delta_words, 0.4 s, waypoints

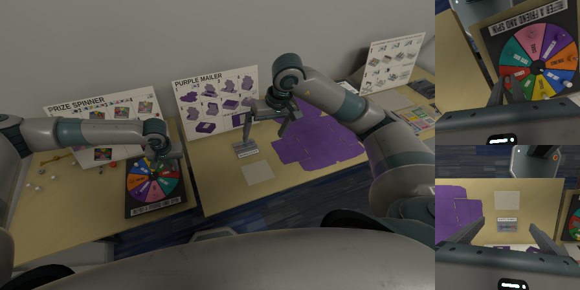R 171 498 370, 0 100 0, -99 0 -17, 128. L -197 665 318, 0 100 0, -99 0 -11, 19. Base. Camera 1517, 0 83 55, 100 0 0

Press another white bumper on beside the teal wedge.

R left 1 near 1 tipaway 0 L left 3 up 9 tipaway 0 open 9 B500500500
